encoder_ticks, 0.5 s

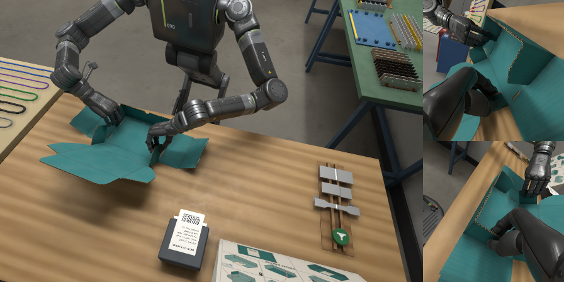R joints 59 39 -59 90 95 -75 -48, 453 -118 46, -7 0 -100, 1 100 0, 0, tips 14 41 124, 20 53 125, 4 54 125, -12 46 121, -28 51 109. L joints 52 42 -55 97 80 -55 -61, 519 116 57, 44 -8 -89, 4 100 -7, 0, tips 14 -39 124, 21 -52 125, 4 -53 125, -13 -52 122, -28 -52 110. Torso joints 321. Base. Camera 884 427 762, -55 -17 -82, -36 93 5
2715,2487,1374,3069,3125,1192,1507,0,14,41,124,20,53,125,4,54,125,-12,46,121,-28,51,109,2645,2527,1424,3157,2963,1426,1358,0,14,-39,124,21,-52,125,4,-53,125,-13,-52,122,-28,-52,110,321,0,0,2048

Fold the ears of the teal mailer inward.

2714,2485,1372,3065,3123,1193,1504,0,17,58,118,20,42,121,4,47,122,-12,46,120,-28,51,109,2504,2585,1429,3281,2762,1623,1356,0,17,-52,119,20,-47,123,4,-51,124,-12,-49,121,-28,-50,109,320,0,0,2048
